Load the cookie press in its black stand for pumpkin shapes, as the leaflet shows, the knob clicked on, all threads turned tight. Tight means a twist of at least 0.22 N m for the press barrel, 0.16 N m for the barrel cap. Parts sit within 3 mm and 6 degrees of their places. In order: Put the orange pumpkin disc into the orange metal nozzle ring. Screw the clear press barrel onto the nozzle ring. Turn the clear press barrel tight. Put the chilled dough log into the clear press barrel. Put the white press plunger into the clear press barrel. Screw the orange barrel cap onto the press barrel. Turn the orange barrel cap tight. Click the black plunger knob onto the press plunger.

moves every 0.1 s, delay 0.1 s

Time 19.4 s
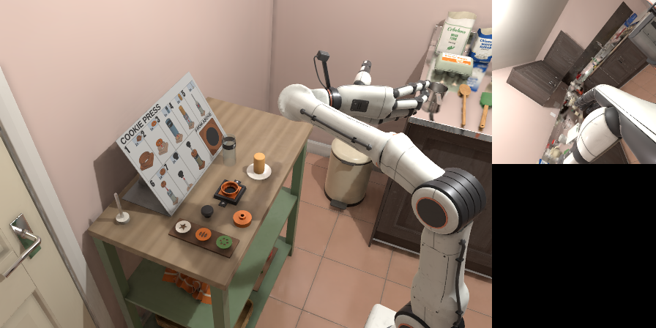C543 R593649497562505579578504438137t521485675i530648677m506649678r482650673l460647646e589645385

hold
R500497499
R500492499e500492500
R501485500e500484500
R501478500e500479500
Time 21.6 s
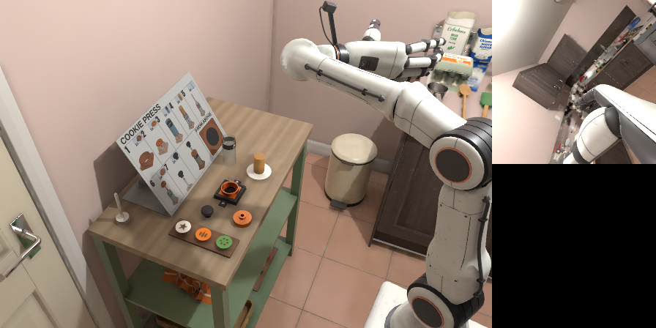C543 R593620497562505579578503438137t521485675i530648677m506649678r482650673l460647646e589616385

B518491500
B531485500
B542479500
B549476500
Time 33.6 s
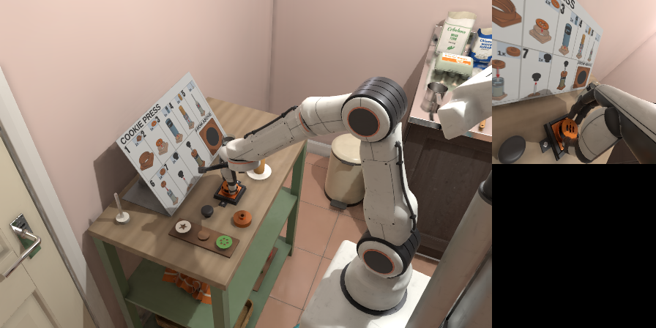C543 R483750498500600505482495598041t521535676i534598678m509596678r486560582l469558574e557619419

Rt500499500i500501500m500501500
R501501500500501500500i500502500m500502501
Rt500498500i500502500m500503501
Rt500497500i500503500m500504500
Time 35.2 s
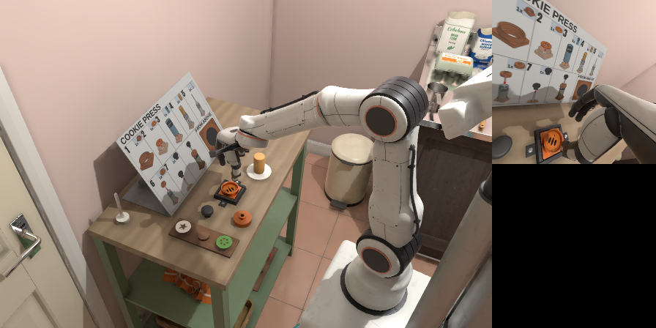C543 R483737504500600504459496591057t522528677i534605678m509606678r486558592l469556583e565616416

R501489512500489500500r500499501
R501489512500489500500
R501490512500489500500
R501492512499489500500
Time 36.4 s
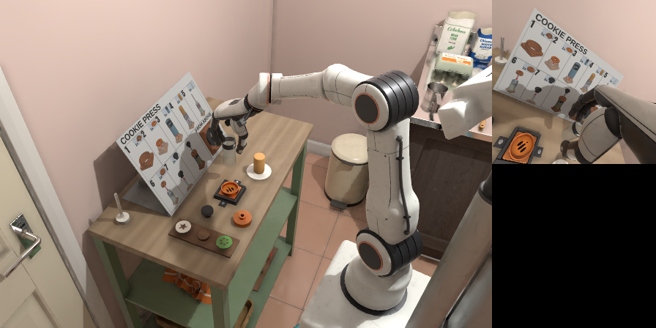C543 R482727522500600502418499557057t522528677i534605678m509606678r486557594l470555584e564619427

R500493529499474500500
R500496528499474500500
R500500522499478500500
R501504514499483500500
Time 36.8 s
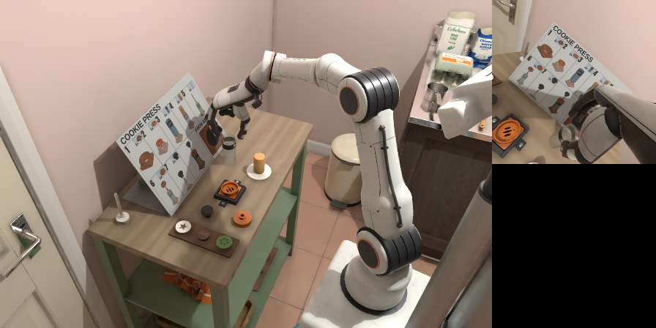C543 R482724533500600501404500529057t522528677i534605678m509606678r486557594l470555584e559626442

R501506507499489500500
R501505503500494500500
hold
R501499499
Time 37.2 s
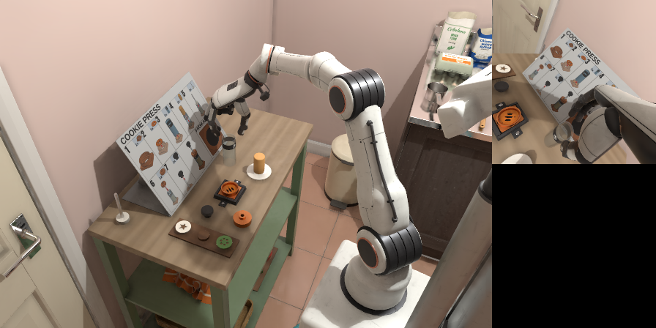C543 R482726538500600500400500506057t522528677i534605678m509606678r486557594l470555584e557632451

hold
hold
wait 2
R500499498
hold
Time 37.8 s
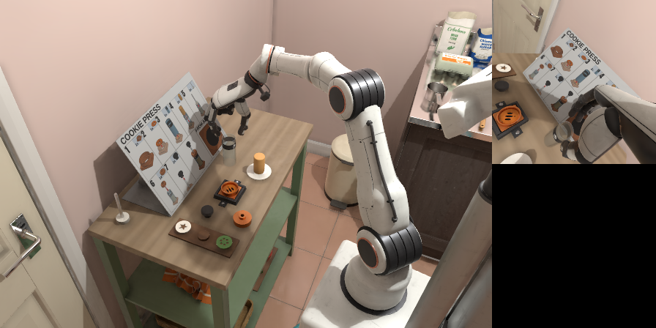C543 R482726538500600500400500506057t522528677i534605678m509606678r486557594l470555584e557632451

hold
hold
R500506499
R499514499
R500520499
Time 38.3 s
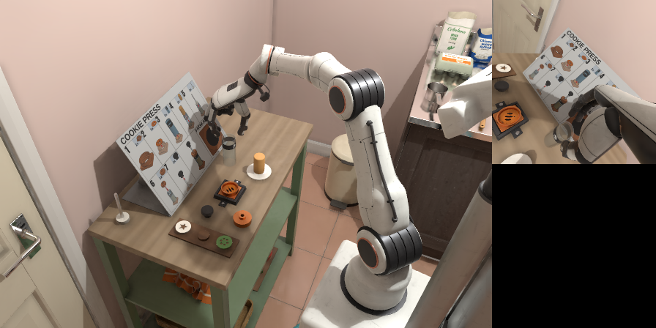C543 R481727538500600501400500506057t522528677i534605678m509606678r486557594l470555584e557632451

R501520499t500503500i500497500m500497500
R501516499t500509500i500491500m500492500
R501511499t500502500i500497500m500497500
Rt500509498i499496499m500496499r500500498l500500499
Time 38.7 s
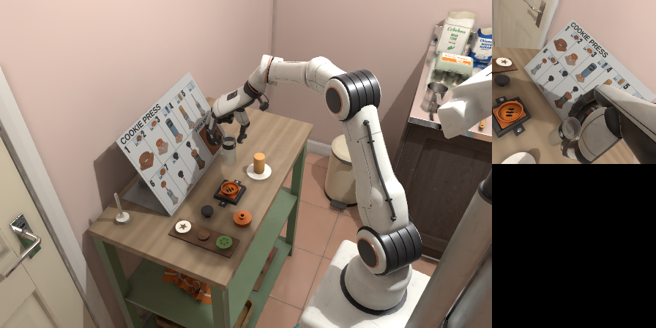C543 R481735538500600500400500506053t522529677i534603678m509604678r486557594l470555584e555634453

Rt501522495i498490498m500490497r500500496l501501497
R500499499t503534490i498483496m500484495r500500496l501501496
Rt503533490i498481495m500484495r500500496l501501496
Rt504534490i498480495m499484495r500500496l501501497
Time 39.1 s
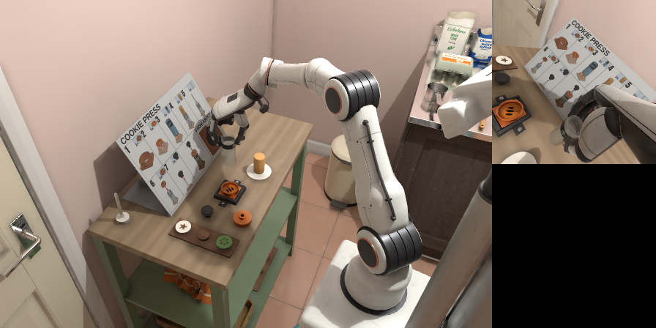C543 R481737538500600500400500506040t521537676i534598678m509598677r486557591l470556582e555634454

Rr500501496l501501497
R501498499t504534489r500501496l500501497
R501493499t504533489i497482495r500501496l500501497
R501487498500498500500t504531490i497483495m500486495r499501496l500501497
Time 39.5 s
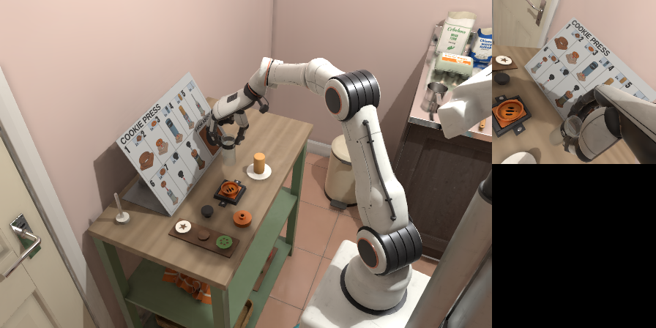C543 R481737538500600500400500506038t521538676i534597678m508597677r486558585l470558577e555634454

R501483491500491500500t504530491r499501496l500501497
R501483483500483500500t504529491m500487495r499501497
R501484474500476500500r500502498l500501498
R502485469499473500500i498484496
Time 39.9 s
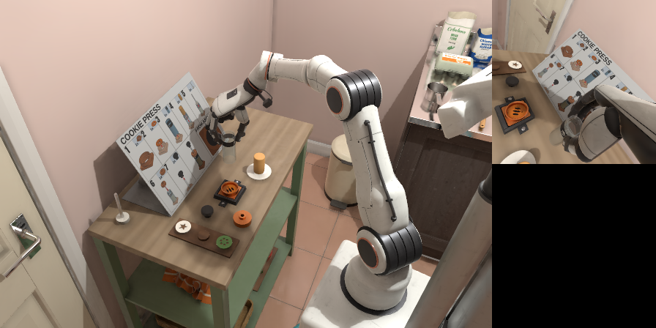C543 R481732535500600501400500496039t521538676i533597678m508597677r486559581l469559573e556633453

R502487465499473499500
R502488463499473499500
R501489462498472499500
R502490463498472499500
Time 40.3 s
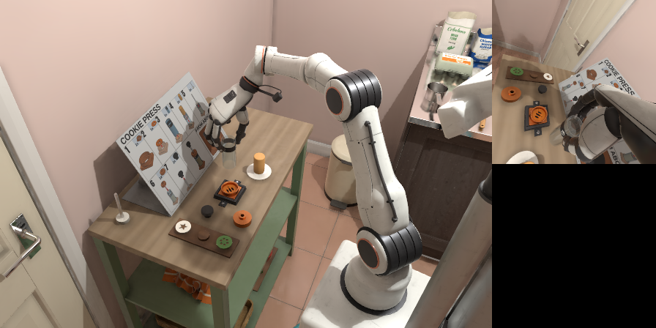C543 R482726520499600502412501453039t521538676i534598678m508597677r486560580l469560572e555632450

R502492464498473499500
R502493466498474499500
R501497472498477498500
R501499480498481498500
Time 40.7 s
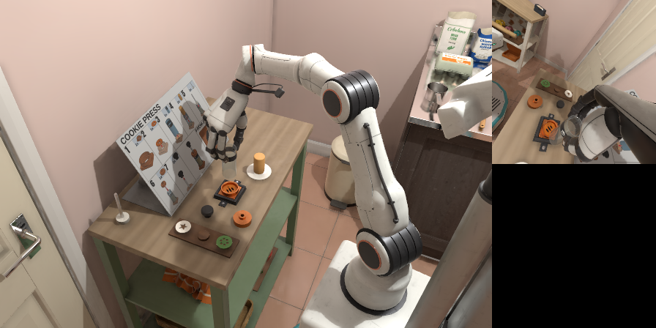C543 R483722505498600502437501422039t521538676i534598678m508597677r486560580l469560572e552631447

R501501487498486498500t503528492m500488496r499501499
R501502493498491499500
R500502497
hold
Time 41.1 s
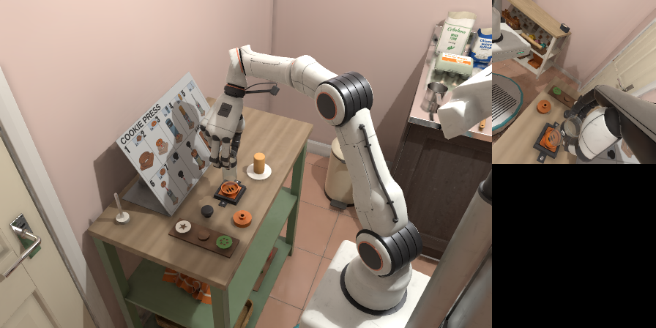C543 R483722499500600501455501411039t521538676i534598678m508597677r486561579l469560572e549632447

hold
hold
hold
R502500499
hold
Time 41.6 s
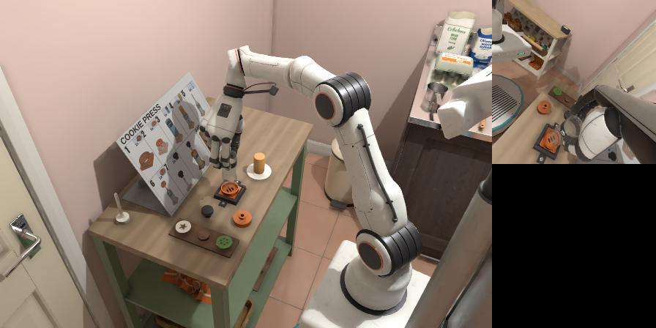C543 R483723499500600500456500410039t521537676i534597678m508597677r485561579l469560572e549633448

hold
hold
R500505500
R500512500499499499500
R501515500
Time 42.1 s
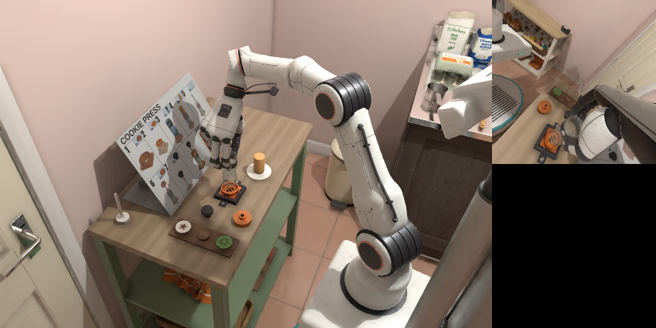C543 R483723499500600500456500410039t521537676i534597678m508597677r485561579l469560572e549633448

R501513500500500500500
R501509499
R501506499
hold
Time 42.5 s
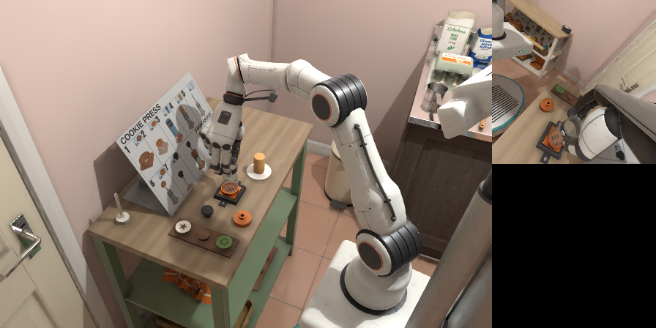C543 R483730499501600499457500410039t521537676i534597678m508597677r485561579l469560572e547635450

hold
R502501499500516500500
R502501499500532500500
R502501499500543501500
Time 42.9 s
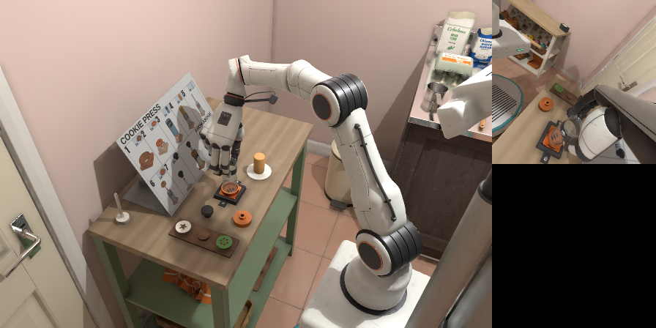C543 R483730499501600499449499414039t521537676i534597678m508597677r485561579l469560572e549634449

R502501499501549501500
R502501498501551501500
R502501498502550501500
R502501498502544501500
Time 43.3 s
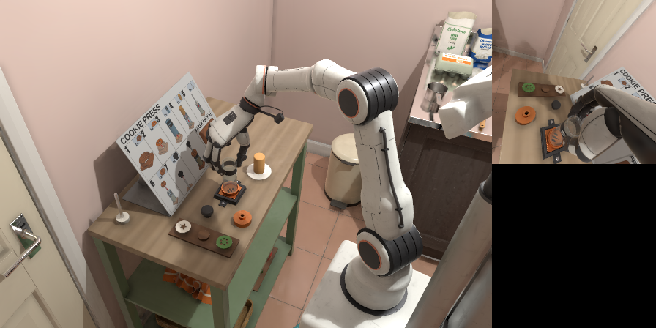C543 R483731499501600498409500458039t521537676i534597678m508597677r485561579l469560572e560623436

R502501498502537501500
R501501498502531501500
R501501498502529500500
R501501498501525500500
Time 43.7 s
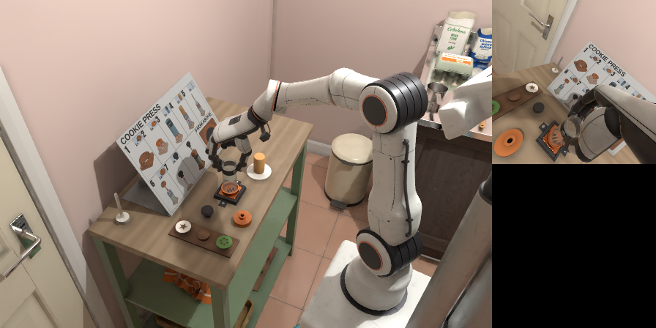C543 R483731499499600498403500524039t521537676i534597678m508597677r485561579l469560572e567617421

R501501499501518500500
R501501499501514500500
R501501499501513500500
R501501499501513500500
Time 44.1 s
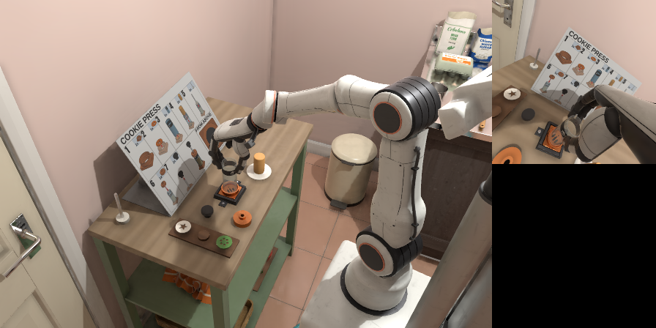C543 R483731499499600499415499552039t521537676i534597678m508597677r485561579l469560572e570616415

R501501499501513499500
R501501499500514499500
R501501499500514500500
R501501499501513500500
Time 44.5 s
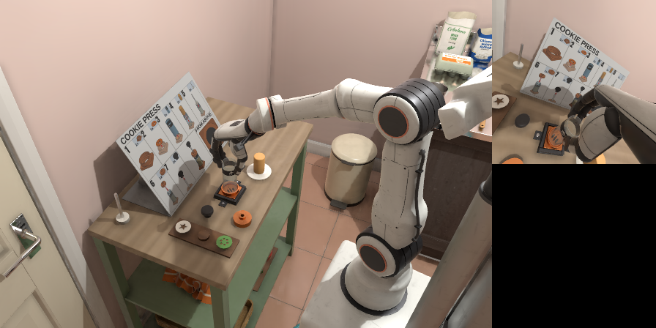C543 R483731499499600500427499569039t521537676i534597678m508597677r485561579l469560572e571615412

R501501499501513499500
R501501499500514499500
R501501500500514500500
R501501500500514500500
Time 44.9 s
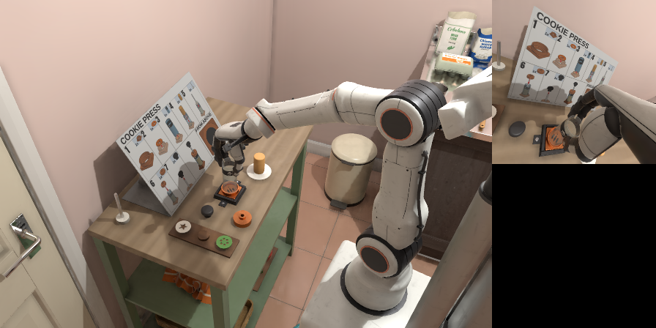C543 R483731498499600500442499582039t521537676i534597678m508597677r485561579l469560572e571615411

R501501499500514499500
R501501500501514499500
R500501500501514500500
R501501500500516500500
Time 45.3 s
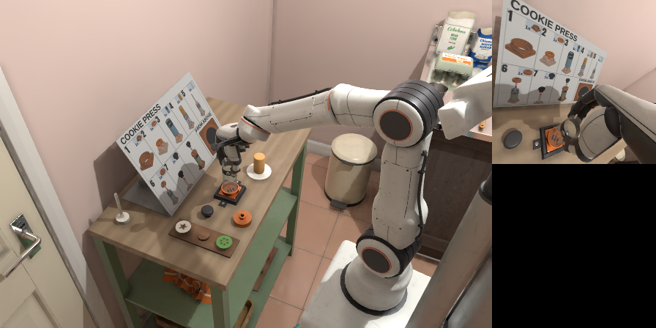C543 R483731498498600500461499592039t521537676i534597678m508597677r485561579l469560572e570615411

R501501500500526499500
R500501500500537499500
R499501500500544499500t505528492
R499501500500548499500
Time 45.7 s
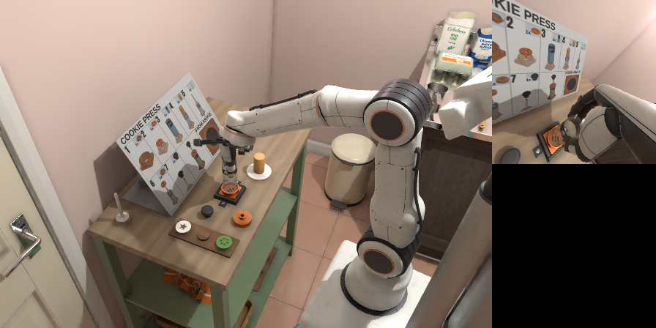C543 R483731498498600500490499599039t521537676i534597678m508597677r485561579l469560572e564616413

R500501500500549499500
R500501500500551499500
R500501500500550499500
R499501500499553499500
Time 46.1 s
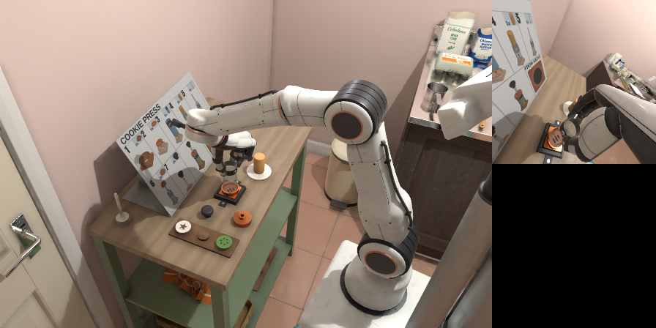C543 R483731498499600502566500575039t522537676i534597678m508597677r485561579l469560572e547623422

R500501501499556499500
R500502501499557500500
R501502501499557500500
R502502501498557500500
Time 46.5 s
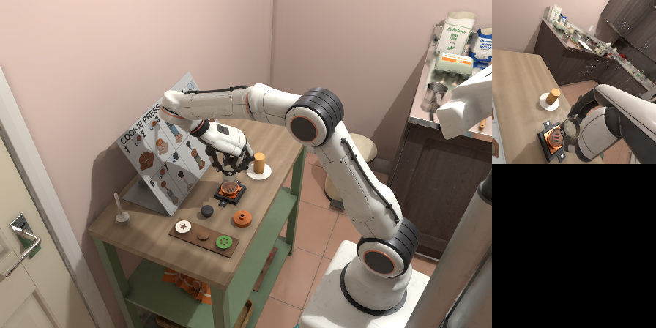C543 R482731499500600502600499504039t522537676i534597678m508597677r485561579l469560572e531636435

R502502501498556501500
R502501501499553501500
R502501501499551501500
R502501501499545501500
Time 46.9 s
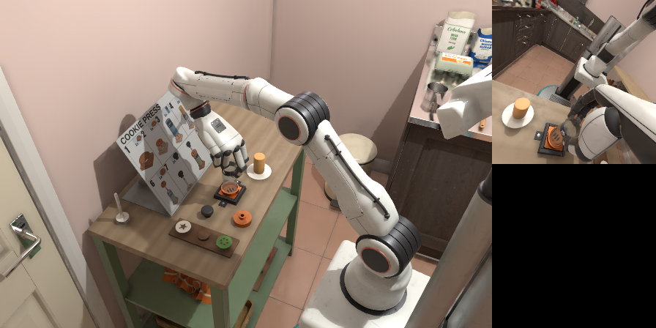C543 R482731499502600501576500435039t522537676i534597678m508597677r485561579l469560572e529647449

R503501501499538501500t503527492i498485496m500489497
R503501500500526502500t502513497i499493498m500495498
R502501500500512502500t501500500i500501500m500499500
Rt501499500m500501500
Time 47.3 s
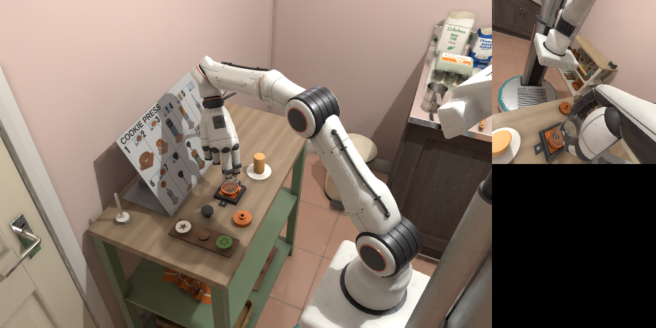C543 R483731499502600500520499402039t521537676i534597678m508597677r485561579l469560572e535645454

Rt501499500i500502500m500501500
Rt501498500i500502500m500502500
Rt501497500i500503500m500503500
Rt500493500i500506500m500507500r500499502l500499502
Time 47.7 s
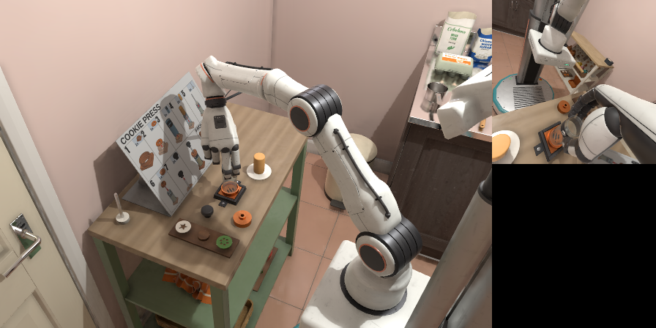C543 R483732499501600500518499402044t521535676i534600678m508599677r485561579l469560572e536645454

R501499499i500504500m500508500r500497509l501497508
Rm500503500r500498507l501498505
R501499499500499500500l501498507
R501499499500498500500r501498505l501499506
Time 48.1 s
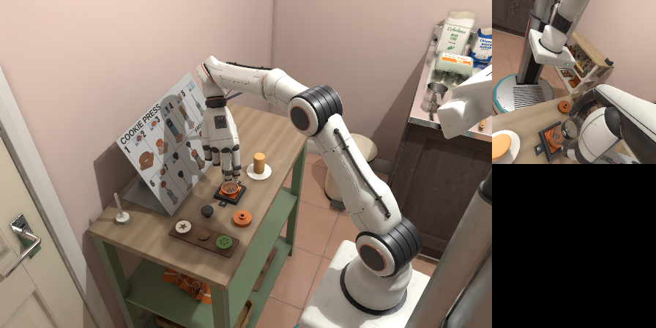C543 R483732499501600500518499402057t521528676i534605678m508607677r485558585l469557577e536645454

R500499499500488500500l501499505
R500499499500474500500m500499501r500499504
R500500498500463500500r500500503l500500501
R501500499501455499500r500501502
